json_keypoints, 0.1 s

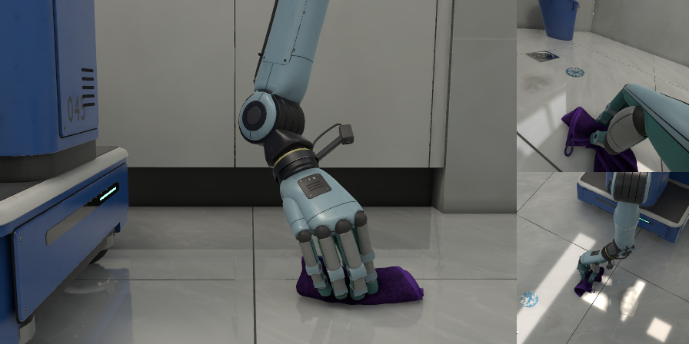R 712 4 29, 34 2 -94, 18 -98 5, 11, tips 21 35 149, 24 63 150, 5 63 150, -15 57 143, -33 60 130. Camera 564 -707 282, 1 99 -15, 100 -1 0
{"arm": {"points": [671.4, 2.1, 141.6, 709.0, 19.3, 27.9, 714.7, -10.9, 29.4], "thumb": [20.9, 34.6, 149.3], "index": [24.5, 63.3, 150.5], "middle": [4.9, 63.1, 150.2], "ring": [-14.6, 56.9, 143.2], "little": [-32.9, 60.1, 130.3]}}

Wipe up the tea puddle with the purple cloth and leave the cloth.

{"arm": {"points": [715.3, -10.4, 139.5, 753.8, 1.0, 25.9, 757.4, -18.7, 27.0], "thumb": [22.3, 73.8, 134.3], "index": [23.2, 40.0, 140.6], "middle": [5.4, 52.5, 144.3], "ring": [-13.9, 55.7, 142.7], "little": [-32.8, 60.5, 130.3]}}
